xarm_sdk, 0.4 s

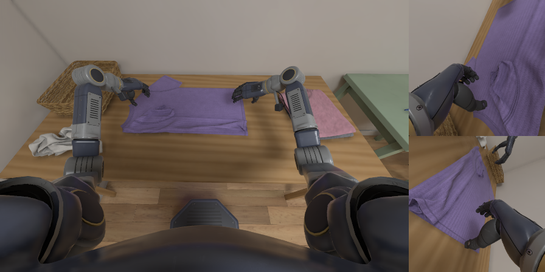R 630 -205 904, 42 2 -91, 5 100 5, 83, tips 15 -1 125, 21 96 126, 4 98 125, -12 97 122, -28 98 105. L 611 312 933, 15 9 -98, -79 61 -7, 59, tips 15 -10 125, 21 -84 126, 4 -84 125, -12 -85 121, -28 -87 110. Base. Head 0 58. Camera 103 0 1408, 53 0 -85, 0 -100 0
right.set_servo_cartesian([630.2, -205.3, 903.8, 176.9, 25.0, 175.8])
right.set_gripper_position(731)
right.move_thumb(15.4, -0.9, 124.9)
right.move_index(20.7, 95.7, 126.0)
right.move_middle(4.3, 97.7, 125.3)
right.move_ring(-12.2, 97.4, 122.0)
right.move_little(-28.1, 97.9, 105.4)
left.set_servo_cartesian([611.5, 312.0, 933.3, -176.1, 9.6, -126.7])
left.set_gripper_position(525)
left.move_thumb(15.2, -9.8, 124.8)
left.move_index(20.7, -84.0, 125.8)
left.move_middle(4.3, -84.1, 125.4)
left.move_ring(-12.4, -85.0, 121.4)
left.move_little(-27.9, -87.3, 109.6)
base.move(0.0, 0.0, 0.0)
head.move(0.1, 58.0)

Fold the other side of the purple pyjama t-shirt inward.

right.set_servo_cartesian([630.3, -205.4, 903.9, 176.9, 25.0, 175.8])
right.set_gripper_position(621)
right.move_thumb(15.4, 5.6, 124.4)
right.move_index(20.7, 88.9, 125.3)
right.move_middle(4.3, 89.8, 125.3)
right.move_ring(-12.1, 90.6, 122.0)
right.move_little(-27.2, 89.8, 109.1)
left.set_servo_cartesian([650.1, 278.8, 919.0, -175.2, 17.6, -141.7])
left.set_gripper_position(555)
left.move_thumb(15.2, -7.8, 124.8)
left.move_index(20.7, -85.0, 125.8)
left.move_middle(4.3, -85.1, 125.4)
left.move_ring(-12.4, -86.2, 121.4)
left.move_little(-27.9, -88.3, 109.5)
base.move(-0.1, 0.1, 0.0)
